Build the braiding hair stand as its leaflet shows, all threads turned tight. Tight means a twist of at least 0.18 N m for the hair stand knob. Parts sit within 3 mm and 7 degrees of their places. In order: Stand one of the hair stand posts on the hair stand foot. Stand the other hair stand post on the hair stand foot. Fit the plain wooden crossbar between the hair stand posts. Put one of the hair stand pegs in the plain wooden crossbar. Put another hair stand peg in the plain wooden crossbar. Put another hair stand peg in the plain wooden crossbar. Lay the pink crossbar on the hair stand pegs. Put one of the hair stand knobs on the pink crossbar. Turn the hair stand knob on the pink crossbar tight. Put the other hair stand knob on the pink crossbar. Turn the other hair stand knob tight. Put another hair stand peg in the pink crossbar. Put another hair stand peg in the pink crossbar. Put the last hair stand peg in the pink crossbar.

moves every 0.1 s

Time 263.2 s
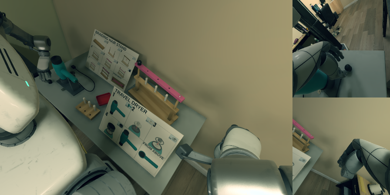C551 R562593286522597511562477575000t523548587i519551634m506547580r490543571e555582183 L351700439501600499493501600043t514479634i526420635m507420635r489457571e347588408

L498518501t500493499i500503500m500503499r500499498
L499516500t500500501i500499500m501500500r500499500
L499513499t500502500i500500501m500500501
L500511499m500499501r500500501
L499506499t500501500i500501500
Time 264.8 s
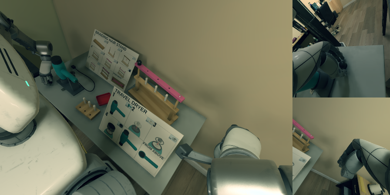C551 R562593286522597511562477575000t523548587i519551634m506547580r490543571e555582183 L350708439501600500493500600035t514475634i526424635m507424636r489456571e350594410

Lt501496500i500505500m500506500
Lt501496500i500505500m500506500
Lt501496500i500505500m500506500
Lt501496500i500505500m500506500
Lt501496500i500505500m500506499
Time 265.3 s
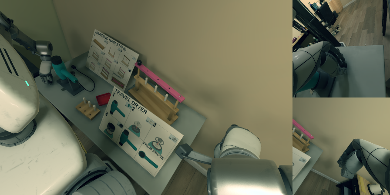C551 R562593286522597511562477575000t523548587i519551634m506547580r490543571e555582183 L350708439501600500493500600021t515470634i526432635m507433636r489456571e350594410

Lt500501500i500505500m500501499
Lt500496499i500501500m500503499
Lt501489497i499503499m500505498r500500498
Lt502485496i499504498m500507498r500500497
L499494499t501487496r500500497
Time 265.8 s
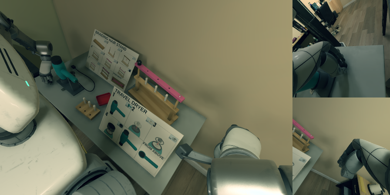C551 R562593286522597511562477575000t523548587i519551634m506547580r490543571e555582183 L350708439501600500493500600019t515468634i526433636m507434636r489456570e350594410

L499485498t501487497i499506498m499507497r500500497
L497479492t501488497r500500497
L492479480t501488497r500500497
L487479467t501487497m500508497r500500497
L483477457t501485496i499507498r500499497
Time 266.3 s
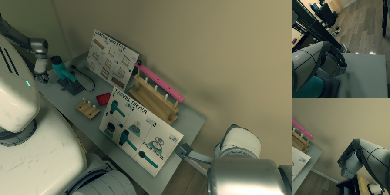C551 R562593286522597511562477575000t523548587i519551634m506547580r490543571e555582183 L347699432500600501493499600018t516468634i526433635m506434636r489456565e343584404

L482474453t501484496i499508498m500509497r500499497
L484472453t501483495m500509496r500499497
L498470462500498500500t501483495
L520467477500496501500t501483495i498508497r500499498
L539467490501495501500t501483495
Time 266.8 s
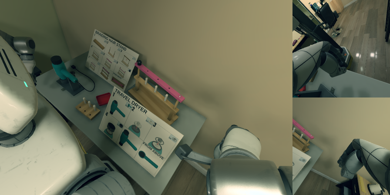C551 R562593285522597511562477575000t523548587i519551634m506547580r490543571e555582183 L346685412500600502490498600018t516468634i526433635m507434636r489455561e332569388

L550470497503495502500t501483495
L553474499504494502500t501483495
L554477499505493501500t501483495
L554479498506493500500t501483495
L555479498507493499500t501483495
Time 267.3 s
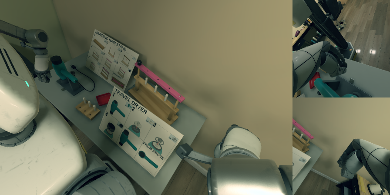C551 R562593286522597511562477575000t523548587i519551634m506547580r490543571e555582183 L372672413495599511480489597018t516468634i526433635m507434635r489454560e331565385

L555480498507493497500t501483495
L555481497507493496500t501483495
L555482497507493495500t501483495
L555482497506493494500t501483495
L555482496504493493500t501483495
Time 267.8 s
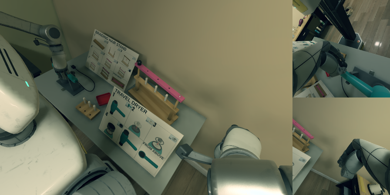C551 R562593286522597511562477575000t523548587i519551634m506547580r490543571e555582183 L401662413498597523467478592018t516468634i526433635m507434635r489454560e334566389

L555482496502493492500t501483495
L556482496501492492500t501483495
L556483496500492492500t501483495
L555483495499492492500t501483495e523504522
L555484494498492492500t501483495
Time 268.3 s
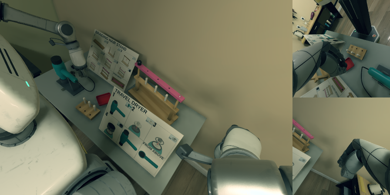C551 R562593286522597511562477575000t523548587i519551634m506547580r490543571e555582183 L429654412506597525452481586018t516468634i526433635m507434635r489454560e342570400

L555483493498493492500t501483495m499509497
L554485492498493492500t501483495
L555484492498492492500t501483495
L555484492497492493500t501483495
L555485491497492493500t501483495
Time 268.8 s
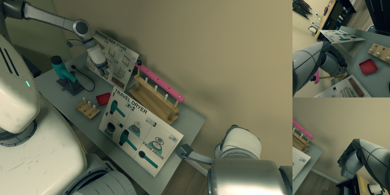C551 R562593286522597511562477575000t523548587i519551634m506547580r490543571e555582183 L458646409515596523439490579018t516468634i526433635m506434636r489454560e357572411

L555485490497492493500t501483495
L555485488497492493500t501483495
L555485487496492493500t501483495e543497515
L555486486496492494500t501483495e545497514
L555486486496493496500t501483495e548496512
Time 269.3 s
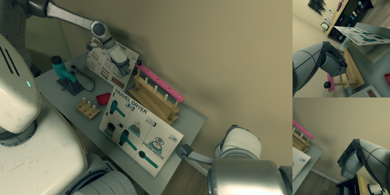C551 R562593286522597511562477575000t523548587i519551634m506547580r490543571e555582183 L487638404521596519428502570018t516468634i526433635m506434636r489454560e378571420

L555487485495493497500t500483495e552494509
L555487484494492499500t500483495e554493506
L555487483494492500500t500483495e556492503
L554488482494493502500t500483495e559491499
L554489481494493504500t500483495
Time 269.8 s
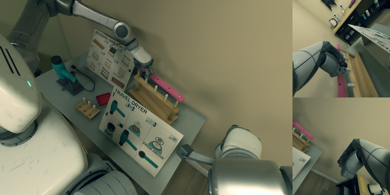C551 R562593285522597511562477575000t523548587i519551634m506547580r490543571e555582183 L515632396519598512420508559018t516468634i526433635m506434636r489454560e406567424

L554490479494493505500t500483495
L554491477494493505500t500483495
L553493476495493506500t500483495
L553495474496493506500t500483495
L551498472497493506500t500483495
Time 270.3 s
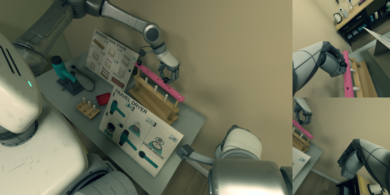C551 R563593285522597511563477575000t523548587i519551634m506547580r490543571e555582183 L543629385506600503413504548018t516468634i526433635m506434636r489454560e437562417

L547504471499494505500t500483495
L540511473499495503500t500483495
L529516479500496501500t500483495
L516517487500497500500t500483495
L506512494t500483495
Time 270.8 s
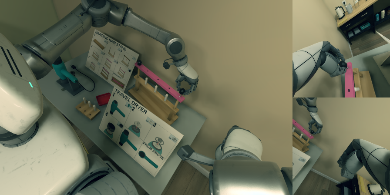C551 R563593285522597511563477575000t523548587i519551634m506547580r490543571e555582183 L562634373499600501409499541018t516468634i526433635m506434636r489454560e458564406

L501507498t499486496i499507498m500507497r499499500
L500502500t499488497i499505499
Lt499488497
Lt499488497m500506497
Lt499488497i499506498
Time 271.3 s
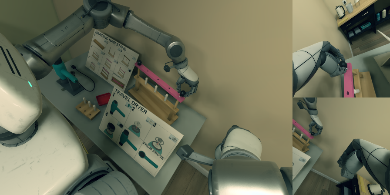C551 R562593285522597511562477575000t523548587i519551634m506547580r490543571e555582183 L563636373500600501409499541018t515468634i526433636m507434636r488453560e460565406

Lt499488496
Lt499488497
Lt499488497
L497499500t499488497m500506498
Lt499488497
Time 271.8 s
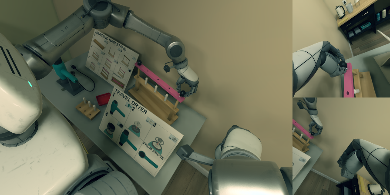C551 R562593285522597511562477575000t523548587i519551634m506547580r490543571e555582183 L562636373500600501409499541018t515468634i526434635m507434635r488453560e459565406

L497499500t499487497
Lt499488497
Lt499488497
L498499501t499488497
L497501502t499488497
L496503504499500500500t498488497
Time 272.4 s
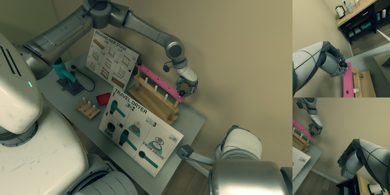C551 R563593285522597511562477575000t523548587i519551634m506547580r490543571e555582183 L562637373500600501409499541018t515468634i526433635m507434636r488453560e459565406

L497504504498500500500t498488497
L497504503t498488497
L498502501t498488497
Lt498488497
Lt498488497
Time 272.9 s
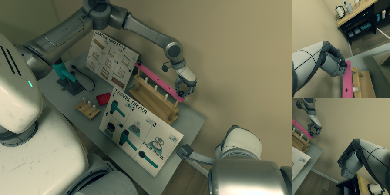C551 R562593285522597511562477575000t523548587i519551634m506547580r490543571e555582183 L561638375500600499409500541019t515468634i526433635m507434636r488453560e458567407

Lt498488497
L498500500t498488497
Lt498488497
Lt498488497
Lt498488497
Lt498488497
L499499499t498488497
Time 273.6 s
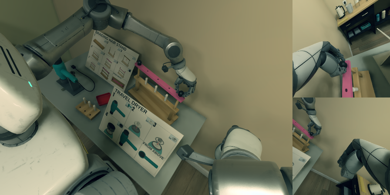C551 R562593285522597511562477575000t523548587i519551634m506547580r490543571e555582183 L561639375500600499409500541019t515468634i526433635m507434636r488453560e458567407

L499500499t498488497
L499501500t498488497
L499501500t498488497
L498502500t498488497
L498503500t498488497
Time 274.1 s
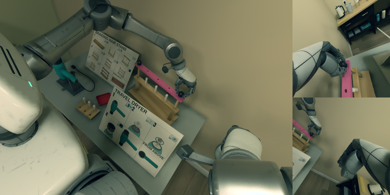C551 R562593285522597511562477575000t523548587i519551634m506547580r490543571e555582183 L561640374500600499409500541019t515468634i526433635m507434636r488453560e459568407

L498504500t498488497
L499504500t498487497
L499503500t498487497
Lt498487497
Lt498486495m500507497
Lt499484495i499507498
Lt499482495m499508497
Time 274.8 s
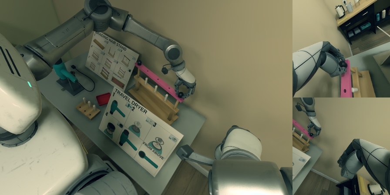C551 R562593285522597511562477575000t523548587i519551634m506547580r490543571e555582183 L562641374500600499409500541018t516468634i526434635m507434636r488453560e459569407

Lt499483495
L498501500500503500500t499483495
L498500500500510499500t499483495i498508498
L498500500500521500500t499483495
L499501500500532500500t499483495
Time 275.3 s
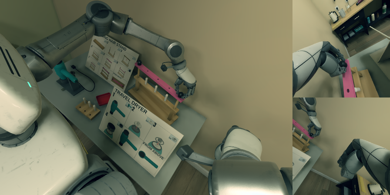C551 R562593285522597511562477575000t523548587i519551634m506547580r490543571e555582183 L561641375500600499419500558018t516467634i526433636m506434636r488453560e459574408

L499501500500537500500t498483495
L499500499499534500500t498483495i499508497
L498501499500533500500t498483495
L498501499500535500500t498483495
L498500499500534501500t498484495
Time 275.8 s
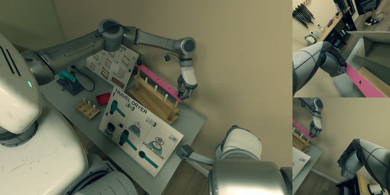C551 R562593285522597511563477575000t523548587i519551634m506547580r490543571e555582183 L562641375500600499468501595017t516467634i526434635m506434636r488453560e470587402

L499500499500527501500t498484495
L499500499501518500500t498484495
Lt498484495
L497500500500503500500t498484495
Lt498484495
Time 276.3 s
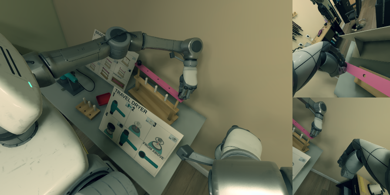C551 R562593285522597511562477575000t523548587i519551634m506547580r490543571e555582183 L562641375500600499489501599017t516467634i526433635m506434636r488453560e479590393

Lt498484495
Lt498484495
Rt500500502i499503501 Lt498484495
Rt499500514i499516504m500501510 Lt498484495
Rt494485538i501532505m499507531 L498500499t497484495
Rt489457545i504546502m499536550 Lt497484495
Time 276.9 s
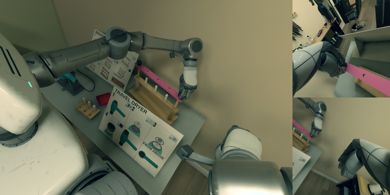C551 R562593285522597511562477575000t521547603i518567638m506547593r490543571e555582183 L562641375500600499489501599017t516467634i526433635m506434636r488453560e479590393

Rt488445530i507544497m500560542 Lt497484495
Rt492457509m501555522 Lt497484495
Ri504514497 Lt497484495
Rt499493499m501512500 Lt497484495
Lt497484495
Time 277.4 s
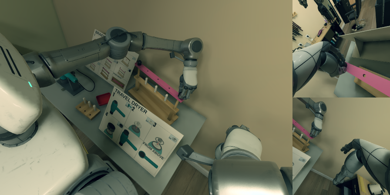C551 R562593285522597511562477575103t509491633i525611635m506610636r490543571e555582183 L562641375500600499489501599017t516467634i526433635m506434636r488453560e479590393

Rt501504500i500499500m500496499 Lt498491498i499505499m500505499
Rt501509501i500496500m500491500 Lt500499500i500501500m500501500
Rt502511501i500493500m500489500 Lt500501500i500499500m500499500
Rt502511500i500495499m500489500
Rt502510500m500489500 Lt500500499i500499500m500499500
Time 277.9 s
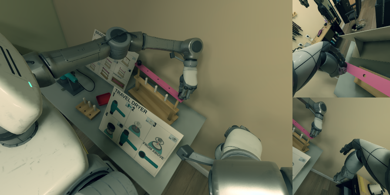C551 R562593285522597511562477575082t511502634i525601637m507600635r490543571e555582183 L562642374500600499490501599020t515469634i526432635m506433636r488453560e479590393

Rt502509500i500496499m500489500 Lt500501500i500499500m500499500
Rt501509500i500493499m500489500 Lt499504500i500495500m500495500
Rt502510500i500490500m500489500 Lt499508500i500490500m500488499r500502505
Rt502509500i500490500m500490500 Lt498510500i499489500m500488499r501503507
Rt501508500i500489500m500495500 Lt499506500i499493500r501503507
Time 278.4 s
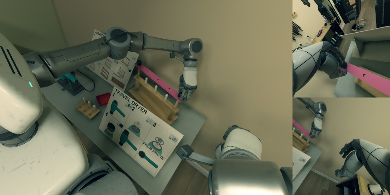C551 R562593285522597511562477575053t513517634i525591636m507583635r490543571e555582183 L562642374500600499490501599038t514476634i526423635m506423635r489455564e479590393

Rt500502500i500489500m500497500 Lm501497500r500501506
Rt500502500i500495500 Lr500500504
Rt500502500i500496500 Lr500500503
Rt500504499m500497499
Rt500501500m500499500
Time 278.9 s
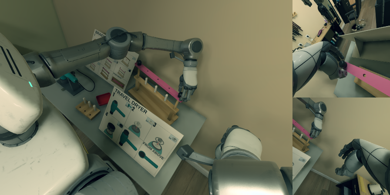C551 R562593285522597511562477575040t514523634i525580636m506578635r490543571e555582183 L562642374500600499490501599043t514479634i526420635m507420635r489456571e479590393

hold
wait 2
R498497505
R499492515500498500500
R500491528500496501500
R500496542500494501500
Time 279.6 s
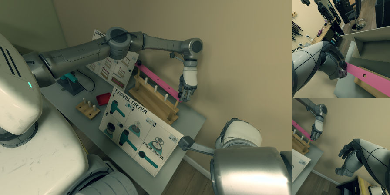C551 R563591291521597511561478576041t514522634i525580636m506579635r490543571e558574187 L562642374500600499490501599043t514479634i526420635m507420635r489457571e479590393

R499504551502493500500 L498495500
R498510555504492499500 L498485500
R498513555505491499500 L496476501500499500500
R498515554505490499500 L493471502501498499500
R498517554504490498500e513465545 L484474507502497495500
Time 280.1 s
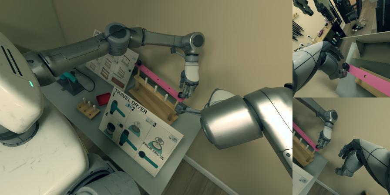C551 R562596319519597517549475583041t514522634i525580636m506579635r490543571e565552206 L561634375500600500488500599043t514479634i526420635m507420635r489457571e477585394

R498519554504490498500e512468550 L469481516503495491500
R498520555503489498500e512474553 L458488522504493487500
R497522554503490499500 L453496524504493485500
R499524552501490500500 L453503523504492485500
R500526550498491501500 L453508524504491486500
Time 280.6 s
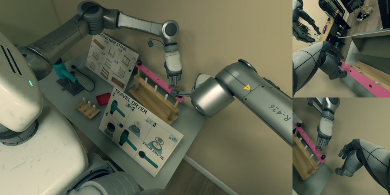C551 R561607347517596523533472590041t514522634i525580636m506579635r490543571e570539234 L543629385521597510476495597043t514479634i525420635m507420635r489457571e446577417

R501527549494491503500 L452510525503490489500
R501529547490492507500e507499565 L451512526501490494500
R501530543488493509500 L452514526499490498500
R502533537488494508500 L453515526498489500500
R502532528490495507500 L454516526498488501500
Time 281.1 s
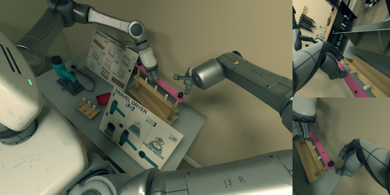C551 R561625371503600503522496598041t514522634i525580636m506579635r490543571e574543269 L516637400529594518456497590043t514479634i525420635m507420635r489457571e407579426

R501527516495497505500 L455517525499488501500
R500518506498498503500 L455517524499489501500
R499509501 L455517523499489501500
L456518524499489502500
L456520525499489503500
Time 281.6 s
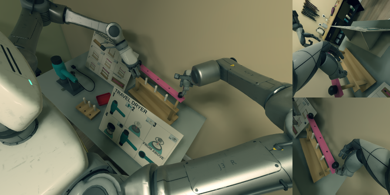C551 R561632374500600499519501598041t514522634i525580636m506579635r490543571e576547272 L495645411524595521440497580043t514479634i526420635m507420635r489457571e387580425

L457522525499489503500
L457523524500489502500
L459522523500490501500
L462522520501492500500
L469520516501494500500
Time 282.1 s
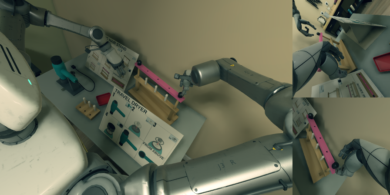C551 R561632375500600500519500598041t514522634i525580636m506579635r490543571e576547272 L473657423518595524426497568043t514479634i526420635m507420635r489457571e367582419

L478518511501496500500
L488512506501498500500
L495506502501499500500
hold
hold
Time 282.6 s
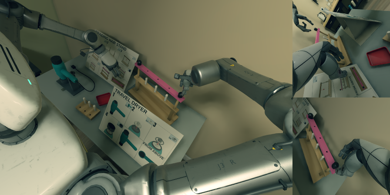C551 R561632375500600500519500598041t514522634i525580636m506579635r490543571e576547272 L466663427517595526424496565043t514479634i525420635m507420635r489457571e362584417

hold
hold
hold
R500499498 L502499498e505498502
R501499497 L502498497
L502498497
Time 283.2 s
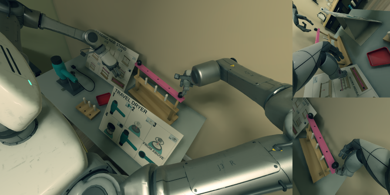C551 R561632374500600500519500598041t514522634i525580636m506579635r490543571e576547272 L467663427517595526424496565043t514479634i525420635m507420635r489457571e363583417

R500499498
hold
hold
R500504499
R501511498501500499500
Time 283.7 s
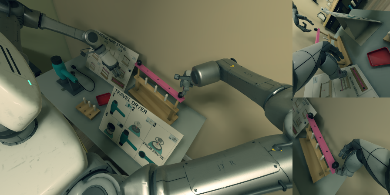C551 R561633374500600500519500598041t514522634i525580636m506579635r490543571e576547272 L467663427517595526424496565043t514479634i525420635m507420635r489457571e363583417

R502515498
R501514498e501505508
R500512498e500503508
R499510498
R499507498
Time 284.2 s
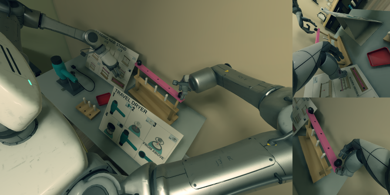C551 R562640374500600500519499598041t514522634i525580636m506579635r490543571e576548275 L467663427517595526424496565043t514479634i526420635m507420635r489457571e363583417

hold
hold
hold
Rt500502500i500498500m500498500
Rt501505500i500495500m500495500
Ri500495500
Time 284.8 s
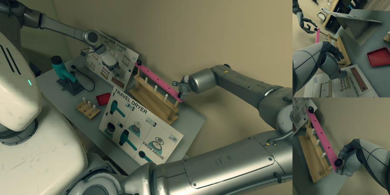C551 R562641374501600500519499598035t514525634i525576636m506576635r490543571e576549275 L467663427517595526424496565043t514479634i525420635m507420635r489457571e363583417

Rt501505500i500495500m500495500
Rt501504500i500495500m500495500
Rt501504500i500495500m500495500
Rt501504500i500494500m500495500
Rt501504500i500494500m500495500
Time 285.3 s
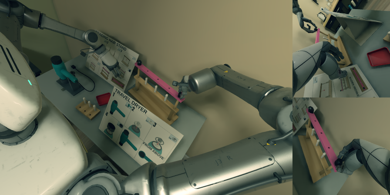C551 R562641374501600500519499598022t515530634i525569636m506568635r490543571e576549275 L467663427517595526424496565043t514479634i526420635m507420635r489457571e363583417

Rt500499500i500499500m500495500
Rt500499500m500495500
Rt501506499i500496499m500499499
Rt501514497i499492498m500497498r500500498
R499500498500502500500t501513497i499493498m500498498r500500497
R499500498500508500500t501513497i499493498m500496498r500500497
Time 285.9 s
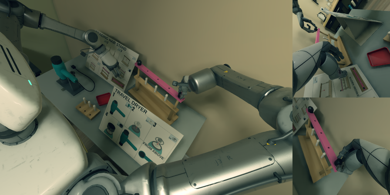C551 R562641374500600500520499598019t515531634i526568636m506565635r490544569e576548275 L467663427517595526424496565043t514479634i525420635m507420635r489457571e363583417

R499500499500517500500t501513497i499492498r500500497
R499499499500528500500t501512497m500496498r500500497
R499499499500538500500t501514496i498491497m500495498r500500497
R499499499500548499500t501516495i498490497m500494498r500500497e474483542
R500499499499554499500t502517495i498489497r500501497
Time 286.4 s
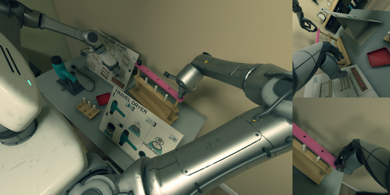C551 R562641374499600501568500573018t515532634i526568636m507565635r490544565e567540287 L467663426517595526424496565043t514479634i526420635m507420635r489457571e363583417

R500499499499557499500t502517495r500501497e470495552
R499499499499557499500t501517495
R499499498499557499500t502517495r500501498
R499500498499557500500t502517495
R499500498499557500500t502517495r499501499e484521539
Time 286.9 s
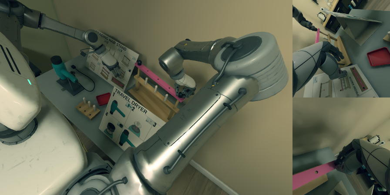C551 R562641374500600500598500480018t515532634i526568636m507565635r489545561e555542309 L467663427517595526424496565043t514479634i525420635m507420635r489457571e363583417

R499500498499556500500t502517495r499501499
R499500499499556500500t502518495
R499500498500557501500t502517495
R499500498500557501500t502518495
R500500498500557501500t502518495
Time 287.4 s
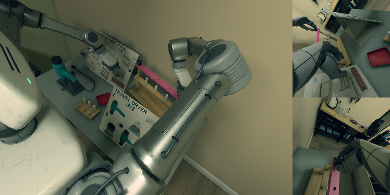C551 R561641374500600500536500407018t515531634i526567636m507565635r489546560e553555320 L467663427517595526424496565043t514479634i525420635m507420635r489457571e363583417

R500500498500557501500t502518495e510532506
R500500498500557501500t502518495
R500500498501557501500t502518495
R501500498501557501500t502518495
R502500498501557501500t502518495e524510476
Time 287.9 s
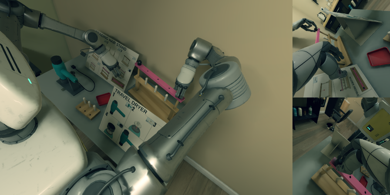C551 R561641374500600500440500420018t515531634i526567636m507564635r489546560e561567317 L467663427517595526424496565043t514479634i525420635m507420635r489457571e363583417

R502500498501557501500t502518495
R501500498501557501500t502518495
R501500497502557501500t502518495
R502500497502557501500t502518495e522486451
R502500498502557501500t502518495
